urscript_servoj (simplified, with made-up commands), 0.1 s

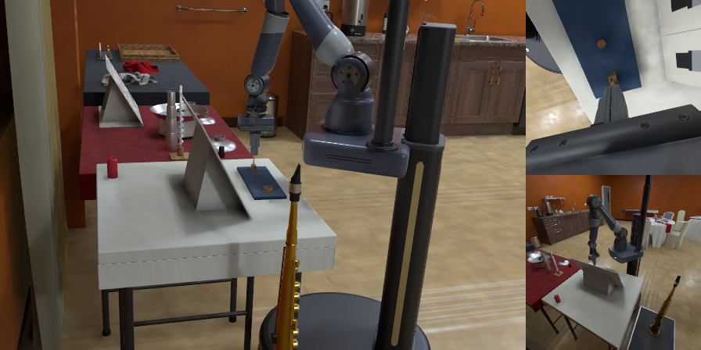R joints 4 48 118 0 14 -125, 362 -23 75, 0 0 -100, 87 50 0, 0. Torso joints 590. Base. Camera -177 1749 638, 26 -91 -33, -96 -29 5
servoj([0.0775, 0.8344, 2.0606, 0.0084, 0.2486, -2.1785])
rq_move(255)
set_torso([0.590])
set_base([0.000, 0.000, 0.0000])

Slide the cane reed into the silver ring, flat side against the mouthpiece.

servoj([0.0770, 0.8151, 2.0656, 0.0088, 0.2620, -2.1785])
set_base([0.000, 0.000, 0.0001])
